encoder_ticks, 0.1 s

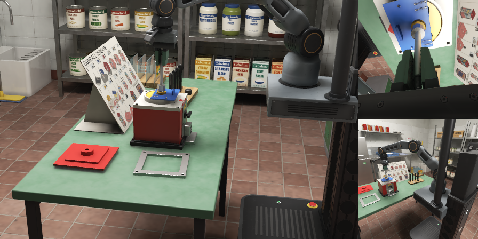R joints -31 42 64 0 74 124, 550 293 282, 0 0 -100, 100 -5 0, 11. Torso joints 491. Base. Camera 253 1905 718, 13 -92 -37, -99 -15 2
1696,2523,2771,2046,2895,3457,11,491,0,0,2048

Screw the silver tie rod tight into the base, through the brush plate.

1696,2516,2783,2050,2885,3786,0,491,0,0,2048
